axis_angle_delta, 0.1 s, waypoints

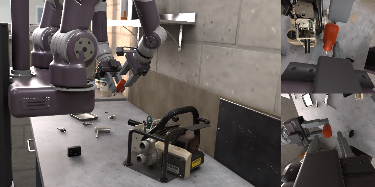R 317 31 1211, -13 68 -72, 11 -71 -69, 46. L 309 89 1158, 12 -70 -70, -99 -17 0, 29. Base. Camera -163 -1055 1394, 44 88 -20, 90 -44 5

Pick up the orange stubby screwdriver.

right position: 0.0 0.0 0.0; rotation: -0.88 -0.26 -0.39 0.9
left position: 0.0 0.0 0.0; rotation: 0.56 -0.19 0.81 0.4; gripper: 0.0
base: 0.0 0.0 0.0
